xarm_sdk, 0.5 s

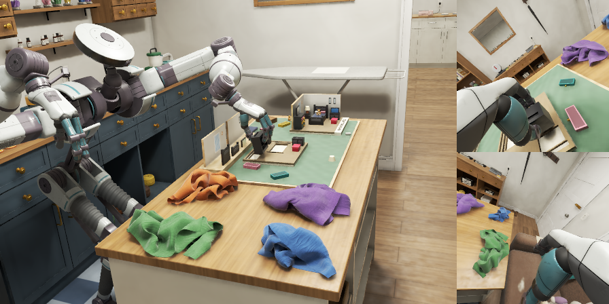R 522 -605 300, 1 1 -100, 93 -36 1, 119, tips 21 -14 152, 30 130 154, 6 130 155. L 758 135 107, 15 6 -99, -99 -5 -16, 31, tips 21 -33 153, 33 -84 154, 9 -84 154. Base. Camera 1431 -1428 670, -43 83 -34, 90 44 -7
right.set_servo_cartesian([522.5, -605.1, 300.1, 179.6, -0.6, 69.0])
right.set_gripper_position(850)
right.move_thumb(21.3, -13.6, 151.9)
right.move_index(29.9, 129.6, 153.6)
right.move_middle(5.8, 130.2, 154.5)
left.set_servo_cartesian([758.3, 134.7, 106.8, -170.9, 3.2, -86.4])
left.set_gripper_position(220)
left.move_thumb(21.5, -33.2, 152.6)
left.move_index(33.3, -84.5, 154.2)
left.move_middle(9.2, -84.3, 154.2)
base.move(0.0, 0.0, 0.0)

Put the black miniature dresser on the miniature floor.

right.set_servo_cartesian([523.3, -604.9, 299.9, 179.6, -0.5, 69.0])
right.move_thumb(21.2, -13.5, 151.9)
left.set_servo_cartesian([731.3, 131.3, 97.9, -170.9, 3.7, -86.9])
left.set_gripper_position(113)
left.move_thumb(22.4, -48.5, 149.2)
left.move_index(32.7, -77.4, 153.0)
left.move_middle(8.8, -76.5, 151.8)
base.move(-0.1, 0.2, 0.0)
